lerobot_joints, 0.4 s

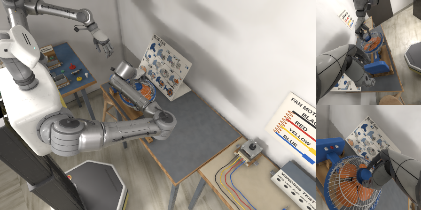R joints 65 24 -72 118 33 -90 77, 546 100 1032, 0 -1 -100, 92 39 0, 23, tips 14 23 134, 19 74 136, 6 49 68, -11 46 61. L joints 50 104 -54 124 126 -49 -47, 477 396 1102, 1 1 -100, -35 94 0, 60, tips 12 -13 134, 25 -89 135, 7 -89 135, -11 -89 131. Torso joints 812. Base. Camera 122 -718 1959, 36 52 -77, 83 -56 1
{"right_j1.pos": 65.1, "right_j2.pos": 23.7, "right_j3.pos": -72.0, "right_j4.pos": 118.2, "right_j5.pos": 32.9, "right_j6.pos": -89.9, "right_j7.pos": 77.4, "right_grip.pos": 22, "right_thumb_x.pos": 14.0, "right_thumb_y.pos": 22.6, "right_thumb_z.pos": 134.0, "right_index_x.pos": 19.3, "right_index_y.pos": 74.2, "right_index_z.pos": 135.9, "right_middle_x.pos": 6.5, "right_middle_y.pos": 49.1, "right_middle_z.pos": 67.7, "right_ring_x.pos": -10.7, "right_ring_y.pos": 46.3, "right_ring_z.pos": 60.5, "left_j1.pos": 49.7, "left_j2.pos": 103.6, "left_j3.pos": -54.1, "left_j4.pos": 123.6, "left_j5.pos": 125.9, "left_j6.pos": -48.8, "left_j7.pos": -47.2, "left_grip.pos": 57, "left_thumb_x.pos": 12.4, "left_thumb_y.pos": -13.0, "left_thumb_z.pos": 133.9, "left_index_x.pos": 24.8, "left_index_y.pos": -88.8, "left_index_z.pos": 135.5, "left_middle_x.pos": 6.5, "left_middle_y.pos": -88.8, "left_middle_z.pos": 135.2, "left_ring_x.pos": -11.5, "left_ring_y.pos": -88.8, "left_ring_z.pos": 131.0, "t1.pos": 811.8, "forward.pos": 0.0, "left.pos": 0.0, "turn_left.pos": 0.0}

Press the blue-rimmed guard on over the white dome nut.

{"right_j1.pos": 64.5, "right_j2.pos": 23.9, "right_j3.pos": -72.2, "right_j4.pos": 118.2, "right_j5.pos": 32.2, "right_j6.pos": -89.4, "right_j7.pos": 77.3, "right_grip.pos": 7, "right_thumb_x.pos": 21.0, "right_thumb_y.pos": 52.6, "right_thumb_z.pos": 125.5, "right_index_x.pos": 21.1, "right_index_y.pos": 45.3, "right_index_z.pos": 125.6, "right_middle_x.pos": 6.5, "right_middle_y.pos": 49.1, "right_middle_z.pos": 67.6, "right_ring_x.pos": -10.7, "right_ring_y.pos": 46.3, "right_ring_z.pos": 60.4, "left_j1.pos": 49.7, "left_j2.pos": 103.6, "left_j3.pos": -54.1, "left_j4.pos": 123.6, "left_j5.pos": 125.9, "left_j6.pos": -48.8, "left_j7.pos": -47.1, "left_grip.pos": 57, "left_thumb_x.pos": 12.1, "left_thumb_y.pos": -13.4, "left_thumb_z.pos": 133.8, "left_index_x.pos": 24.8, "left_index_y.pos": -88.1, "left_index_z.pos": 135.5, "left_middle_x.pos": 6.5, "left_middle_y.pos": -88.5, "left_middle_z.pos": 135.3, "left_ring_x.pos": -11.4, "left_ring_y.pos": -89.0, "left_ring_z.pos": 131.1, "t1.pos": 811.8, "forward.pos": 0.0, "left.pos": 0.0, "turn_left.pos": 0.0}
